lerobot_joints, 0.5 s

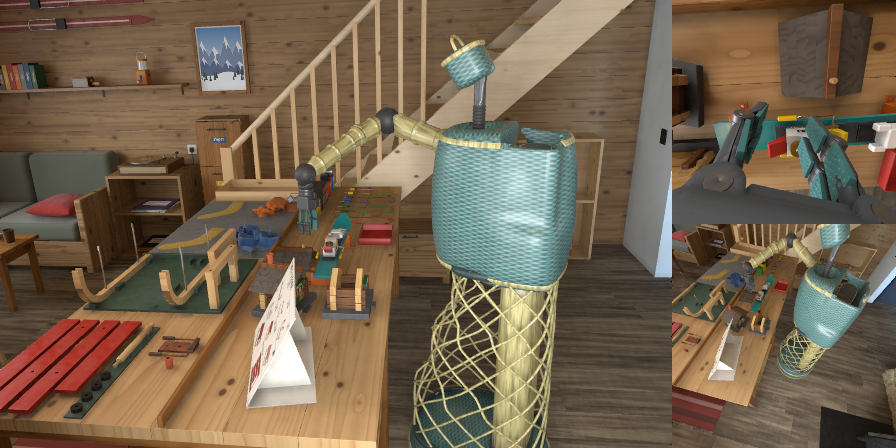R joints 105 24 65 99 102 70 -110, 737 11 200, 0 0 -100, 0 -100 0, 52. Torso joints 712. Base. Camera -394 1870 951, 45 -83 -32, -89 -46 -4
{"j1.pos": 105.1, "j2.pos": 23.6, "j3.pos": 64.8, "j4.pos": 98.5, "j5.pos": 101.6, "j6.pos": 69.9, "j7.pos": -110.3, "grip.pos": 46, "t1.pos": 712.1, "forward.pos": 0.0, "left.pos": 0.0, "turn_left.pos": 0.0}

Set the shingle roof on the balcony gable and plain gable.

{"j1.pos": 100.7, "j2.pos": 26.5, "j3.pos": 64.3, "j4.pos": 89.1, "j5.pos": 100.4, "j6.pos": 69.9, "j7.pos": -139.6, "grip.pos": 46, "t1.pos": 712.1, "forward.pos": 0.1, "left.pos": 0.0, "turn_left.pos": 0.0}
